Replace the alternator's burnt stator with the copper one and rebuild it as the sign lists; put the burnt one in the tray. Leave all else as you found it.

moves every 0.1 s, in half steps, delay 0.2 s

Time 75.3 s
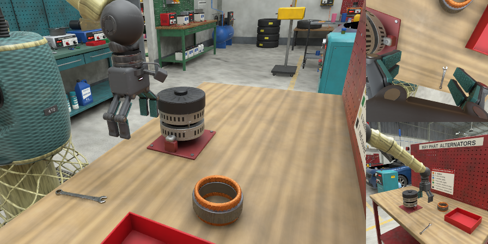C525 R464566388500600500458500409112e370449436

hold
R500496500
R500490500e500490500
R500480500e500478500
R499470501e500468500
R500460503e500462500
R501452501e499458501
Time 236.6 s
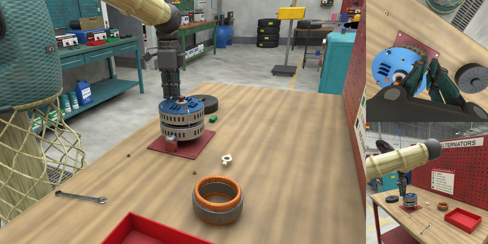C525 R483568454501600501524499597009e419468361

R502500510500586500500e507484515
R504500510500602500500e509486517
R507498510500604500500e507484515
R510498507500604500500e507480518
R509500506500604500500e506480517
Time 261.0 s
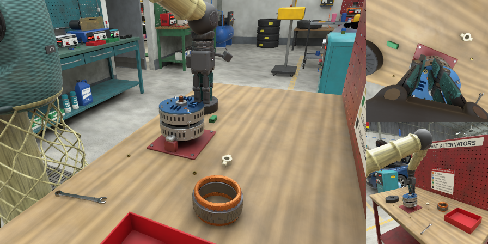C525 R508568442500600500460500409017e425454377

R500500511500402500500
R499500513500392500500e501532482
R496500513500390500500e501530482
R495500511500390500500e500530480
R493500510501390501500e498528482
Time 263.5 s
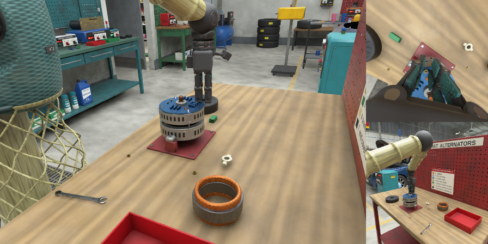C525 R509568443500600500469500405017e425454377

R502500507500442500500e501518490
R502500510500410500500
R500500511500396500500e503530483
R499500513500392500500e502532480
R496500513500390500500e501530482
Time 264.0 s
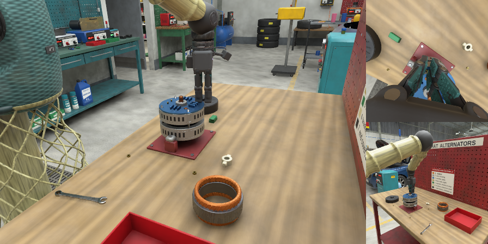C525 R509568443500600499505499400009e426458374

R495500511501390501504e500528483
R493500510501390501500e498526484
R492500509501392501500e495526482
R490500507501396501500e495524482
R490500504501400501500e495520485
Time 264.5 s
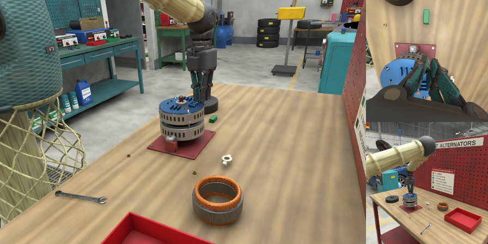C525 R507568446500600499583499444009e426464371

R493500504500432500500e496516487
R497500503500474500510e499506496
R503500503500528500508
R507500501501574499500e503488508
R508500500501598499500
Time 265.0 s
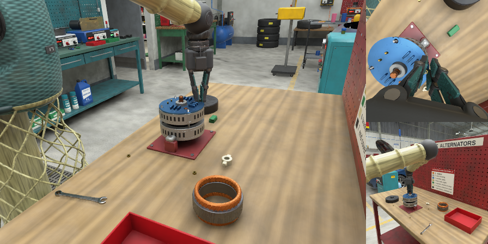C525 R505568446500600500600500509013e425468368

R508500497500606500500e503482514
R508500494500610500500e503482514
R507500493500608500500e500476514
R506500491500608500500e502476516
R506500491501608499500e499472516
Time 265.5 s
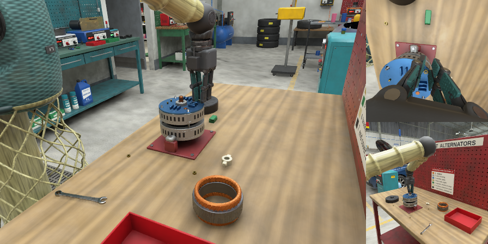C525 R508568445500600500565500424017e426462372

R504500490500608497500e497472514
R498500490500606500500e497472514
R497500492500590500500e497474514
R499500496500550500500e499484510
R500500500500504500489
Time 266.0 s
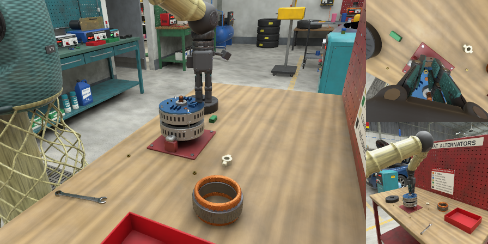C525 R508568443500600500472500404017e425455376

R503500506500452500500e503516491
R502500510500414500500
R500500511500396500500e503528486
R499500513500392500500e503532483
R496500513500392500500e500532480
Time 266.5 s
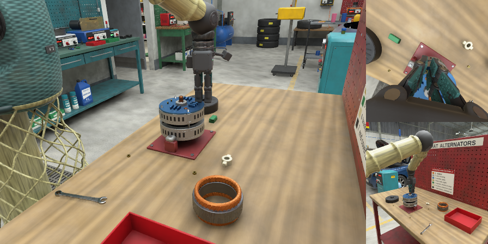C525 R509568443500600500502500400009e426458374

R495500511500390500500e500528483
R493500510500390500500e497526483
R492500509501392501500e497524483
R490500507501394501500e495524482
R489500506501398501500e494524480
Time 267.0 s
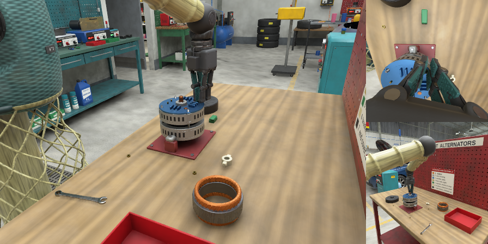C525 R507568446501600499580499441009e426464371

R492500503501426501500
R496500504501466501500
hold
hold
R503500503501542499508
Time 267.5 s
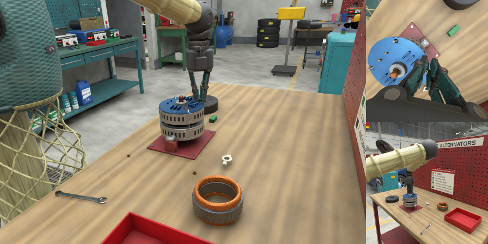C525 R505568446500600500599500510009e425468368

R509500503501586499500e503484511
R508500500500604500500e506486514
R510500496500608500500
R510500493500610500500e502476516
R507500493500608500500e500476514
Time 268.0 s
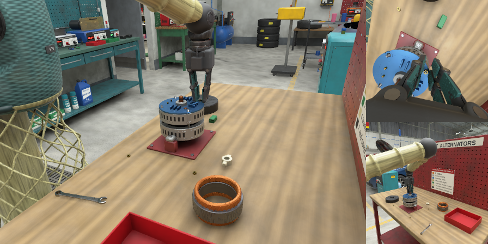C525 R507568446500600500588500452017e426464371

R506500491500608500500e500476514
R506500491499610499500e499472516
R501500490499608499500e497472514
R498500490501602499500e496472513
R500500492501582499500e497478511
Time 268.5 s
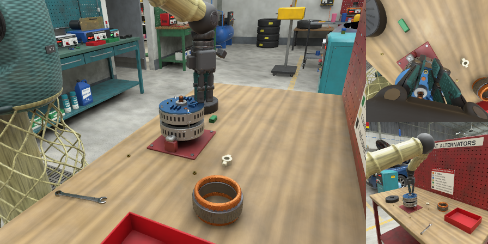C525 R509568444500600499505499400017e426457375

R500500497500544500500
R499500501499494501489
R502498507500442500500e501518490
R502498510500408500500
R500498511500396500500e503530483
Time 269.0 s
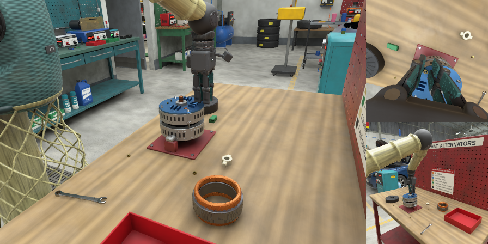C525 R508568442500600500469499405011e425456376

R499498513500390500500e501530482
R496498513500390500500e500528483
R495498511500392500500e500528483
R493498510501392501500e498524484
R492498509501392501500e497524483
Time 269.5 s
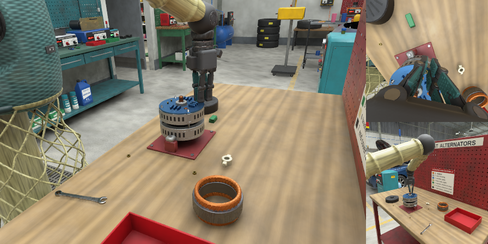C525 R508568445500600499554499416009e426462373

R490498507503394500500e495524482
R490500504503402500500e494520483
R493500504500434500500e497512492
R497500503500476500508e499506496
R503500503500528500500
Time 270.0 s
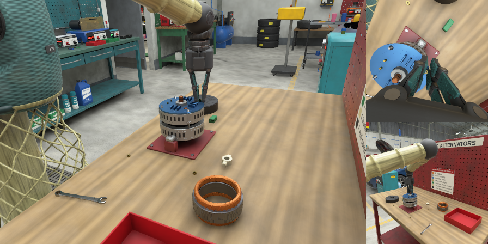C525 R506568446500600500600500504009e425468368

R507500501500574500500e503490508
R508500500500598500500
R508500497501606499500e503480514
R510500496501608499500e502478513
R507498493500608500500e502476516
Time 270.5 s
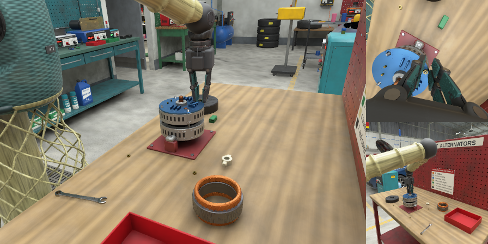C525 R507568446500600500590500456017e426465370

R506500491500610500500e500472517
R503500491500608500500e497472514
R501498490500608500500e497472514
R500500489500604500500e497474514
R500498492499590499500e497478511
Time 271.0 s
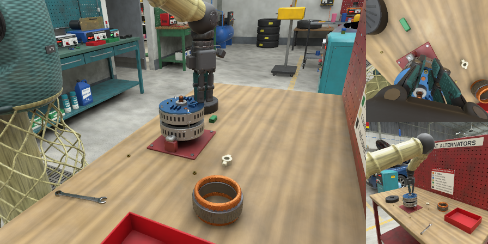C525 R508568444500600500519500402017e426459374

R499498496499552499500
R499500501500504500489
R500500506500452500500
R503500508500414500500e503522489
R502500513500396500500e503532483
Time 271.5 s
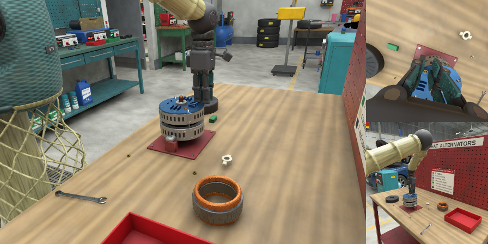C525 R508568442500600499466499406010e425456376

R499500513500392500500e503532483
R497500511501390501500e501528484
R495500511501392501500e501528484
R493500510500392500500e500530483
R492500509500390500500e497526483
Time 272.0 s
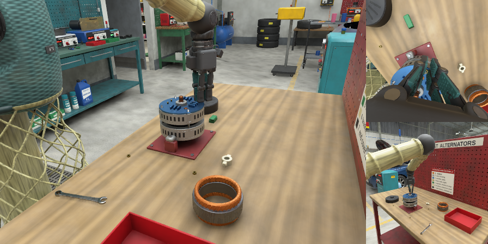C525 R508568445500600500558500419009e426463372

R490500507501392501500e495524482
R489500506501396501500e495520485
R493500504501424501500e496516487
R496500504501466501500
hold
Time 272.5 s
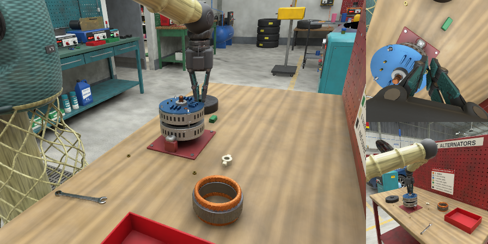C525 R506568446501600500600499495009e425468368

hold
R504500504501542499508
R509500503501584499500e503484511
R510500501500602500500e504484513
R508500497500608500500e503480514
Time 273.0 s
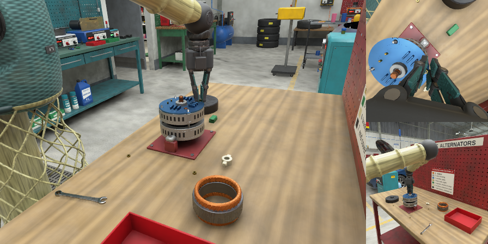C525 R506568446501600500599499489015e425467369

R508498494500610500500e503476517
R508498491500610500500e500476514
R506500491500608500500e499476513
R503500491500608500500e499474513
R501498490499606499500e497472514
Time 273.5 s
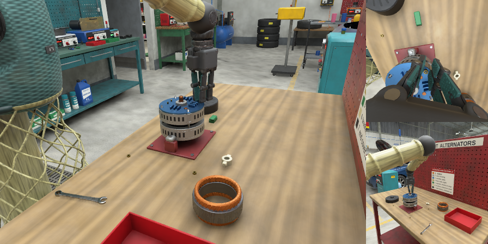C525 R508568445500600500544500410017e426461373

R498498490499604499500e497472514
R498500493500584500500
R499498496500544500500
R499500501500492500489
R502498507500442500500e500518489
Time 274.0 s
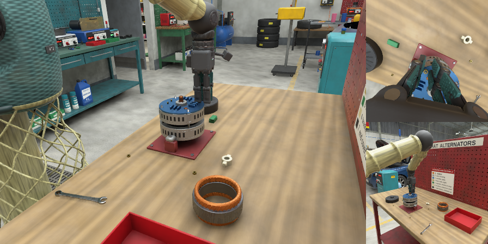C525 R508568442500600500460499408017e425455376

R502500510500410500500
R500500511500396500500e503532483
R499500513500392500500e503532483
R496500513501390501500e501528484
R495500511501390501500e498524484
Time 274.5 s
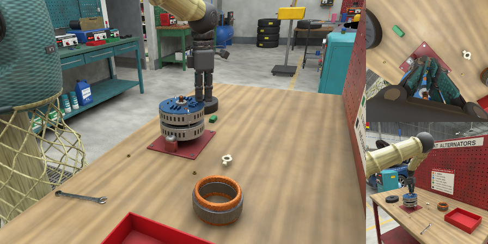C525 R509568444500600499515499401009e426459374

R493500510500392500500e497526483
R492500509500392500500e497526483
R490500507501394501500e495524482
R490500504501400501500e495524482
R493500504501434501500e497514489
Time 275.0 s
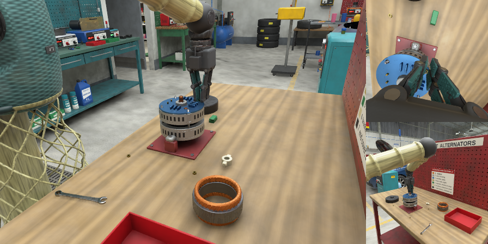C525 R507568446501600499596499471009e425467369

R497500503501476501510
R503500503500528500508
R507500501500574500500e503486511
R508498500500598500500
R508500497500606500500e503482514
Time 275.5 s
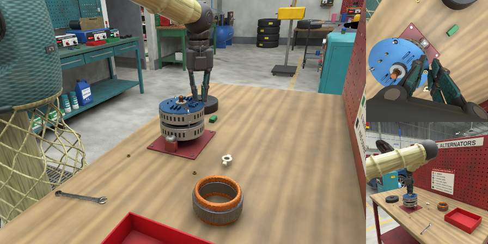C525 R506568446500600500600500501020e425468368

R510498496501608499500e503480514
R508500491501610499500e500478511
R506498491500610500500e500476514
R503500491500610500500e500476514
R501498490500608500500e497472514
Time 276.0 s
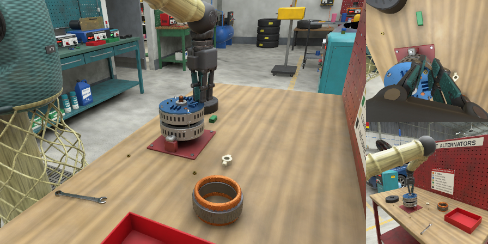C525 R508568445501600500557500418017e426462372

R498498490500604500500e497472514
R497500492500588500500e497478511
R499498496500550500500
R500500500500504500489
R503500506500452500500e503514494
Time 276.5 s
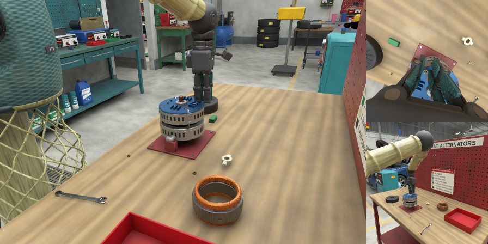C525 R508568442500600500466500406017e425456375

R502500510500416500500e503524489
R499500513500398500500e503528486
R499500513500392500500e503528486
R496500513500388500500e501528484
R495500511500388500500e500528483
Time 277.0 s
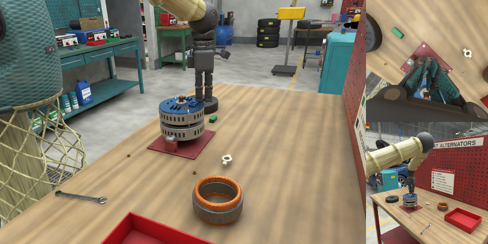C525 R509568444500600500510500401009e426459374

R493500510500390500500e497528480
R490500507501392501500e497526483
R489500506501394501500e495522485
R490500504501398501500e495522485
R492500503500426500500e497516489
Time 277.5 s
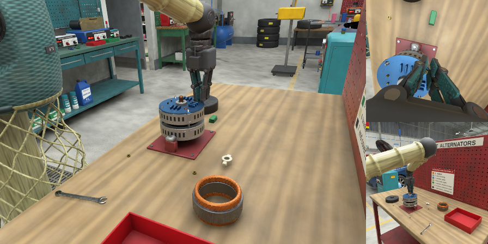C525 R507568446500600500594500467009e425467369

R496500501500466500500
hold
R500500503
hold
hold
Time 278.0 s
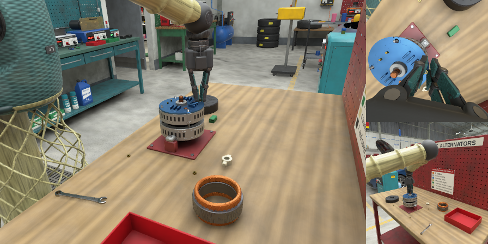C525 R505568446501600500600499510009e425469367

R504500501500542500508
R507500501500584500500e503488508
R508500500501602499500
R510500496501606499500e503480514
R510498493500608500500e503480514
R507498493500610500500e503476517
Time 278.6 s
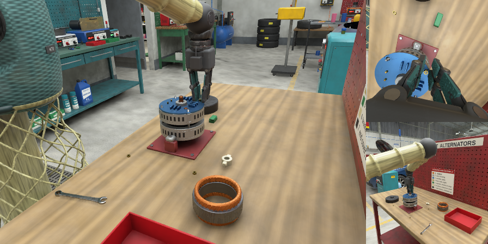C525 R507568446501600500588499452017e425466369

R504498493500610500500e500474514
R503498491500608500500e499476513
R501498490500606500500e497472514
R500500489499604499500e496468516
R498500493499582499500e497478511
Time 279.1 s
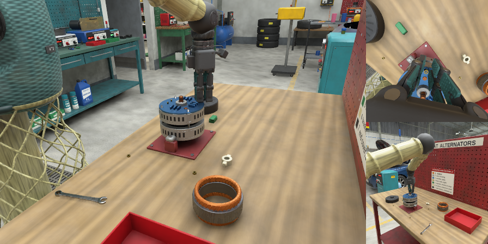C525 R509568443500600500496500400017e426458374

R497498497500542500500
R499498501500494500489
R503500506500444500500
R502500510500410500500e504526487
R499500513500394500500e504532484
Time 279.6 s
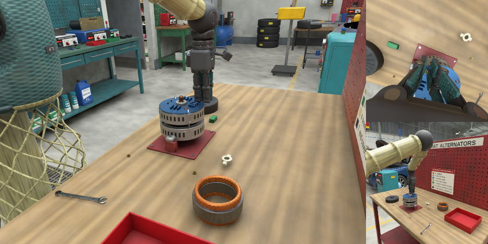C525 R508568443500600499476499403010e425456375

R499500513500390500500e503532483
R496500513501390501500e501530484
R495500511501392501500e501526487
R493500510500392500500e498526484
R492500509500390500500e497526483
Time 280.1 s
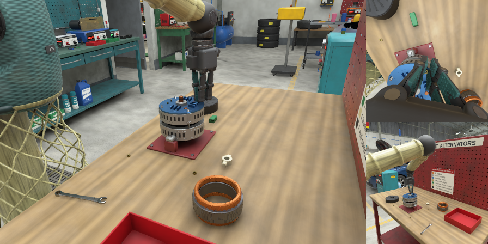C525 R508568445500600500562499421009e426462372

R489500506501392501500e497526483
R490500504501400501500e495522485
R493500504501434501500e497516489
R497500503500476500510
R503500503500528500508
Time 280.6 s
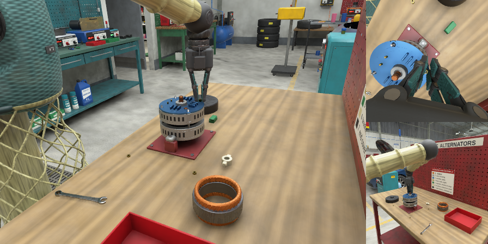C525 R506568446501600500600499504009e425468368

R507500501500574500500e504490510
R510498498500598500500
R510500496501606499500
R508500494501608499500e502478513
R507498493500610500500e500482511
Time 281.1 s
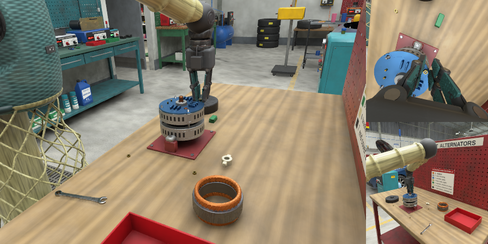C525 R507568446500600500590499456017e426467369

R506498491500610500500e500478514
R503500491500608500500e500476514
R501498493500606500500e499474513
R498498490500604500500
R498500490500590500500e496474513
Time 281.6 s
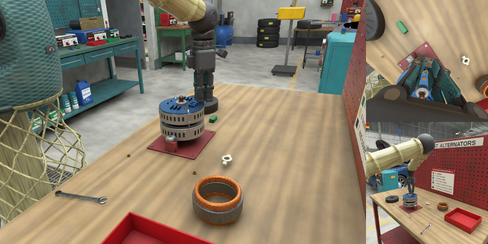C525 R509568444500600500509500400017e426460373

R500498494500550500500e497488506
R499500501500504500489
R500500506500452500500e501512493
R502500510500414500500e504526487
R502500513500396500500e504532484
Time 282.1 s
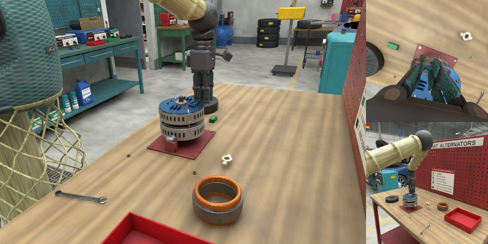C525 R508568443500600500473500404010e425457375

R499500513500392500500e503528486
R496500513500390500500e500524486
R495500511500390500500e500526486
R493500510500392500500e498526484
R492500509501392501500e497524483
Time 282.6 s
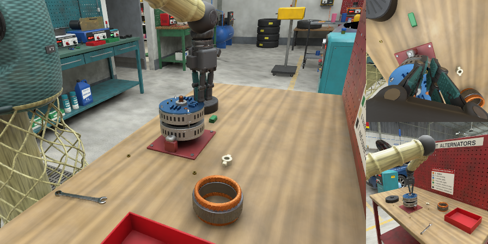C525 R508568445500600499567499426009e426464371

R490500507501394501500e497524483
R490500504501398501500e495522485
R492500503501426501500e497516489
R496500504500466500500e499506496
hold
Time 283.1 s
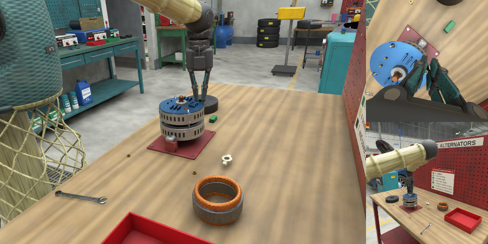C525 R506568446500600500600500506009e425469367

hold
hold
R503500503501542501510
R507500501501584501508e503484511
R511498500500604500500e503484511
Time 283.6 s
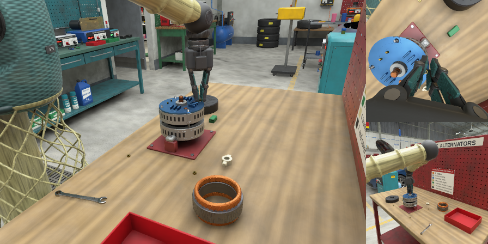C525 R506568446500600500600500498014e425468368

R510498496499608499500e503484511
R508500494499610499500e502478513
R507500493501608499500e500476514
R506498491501608499500e499474513
R501498490500610500500e499474513
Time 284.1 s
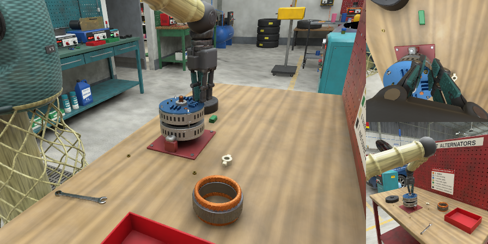C525 R508568445500600500562500421017e426464371

R500498492500608500500e499472516
R498500490500604500500
R498498493500582500500e497478511
R500498497500540500500
R500500500500492500489
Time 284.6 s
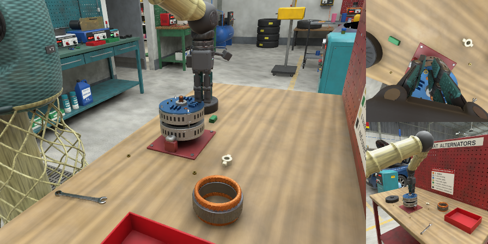C525 R508567442500600500463500407017e425456375

R500500506500442500500e503518491
R500500511500410500500
R500500511499396501500e504528487
R499498513500392500500e503530486
R495500511500392500500e501530484
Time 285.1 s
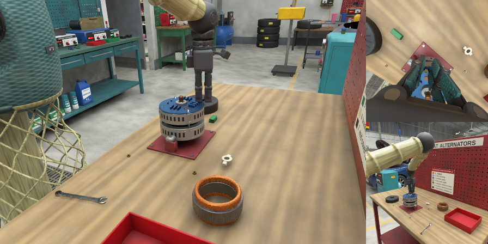C525 R509567444500600500516500401012e426460373

R493500510500392500500e498526484
R492500509500392500500e498524484
R490500507501390501500e495524482
R489500506501394501500e495520485
R490500504501402501500e497518489
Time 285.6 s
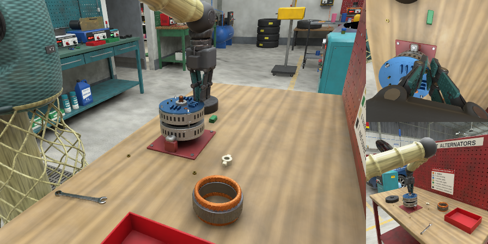C525 R507567446501600499588499452010e426466370

R493500504501434501500e497516489
R497500503500476500510
R503500503500528500507
R506500503500572500500e504486513
R508498500500598500500
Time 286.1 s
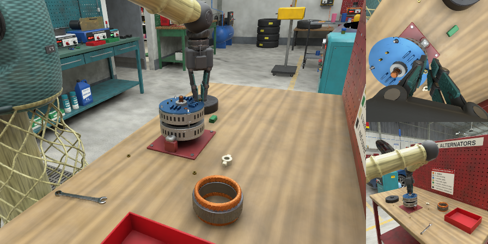C525 R506567446501600500600499506020e425469367

R510498496501608499500e503484511
R510500493500610500500e502482510
R508500491500608500500e502480513
R506498491500608500500e500476514
R503498491500610500500e499476513
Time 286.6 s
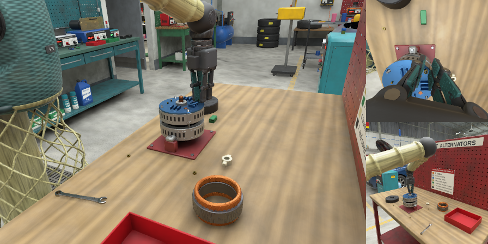C525 R508568445500600500557500418017e426464371

R500498492500608500500e497472514
R500498492500604497500
R500500492499588499500e496476510
R499498496500550500500
R497500500500504500489
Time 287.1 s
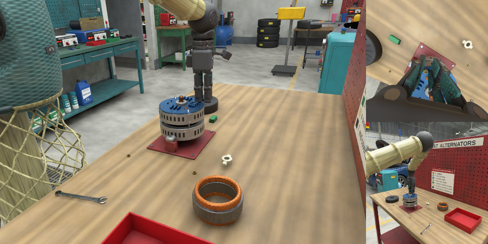C525 R509567442500600499465500406017e425456375

R500500506500452500500
R502500510500414500500e504524490
R500500511500396500500e504532484
R499498513500392500500e503530486
R496498513500390500500e503530486
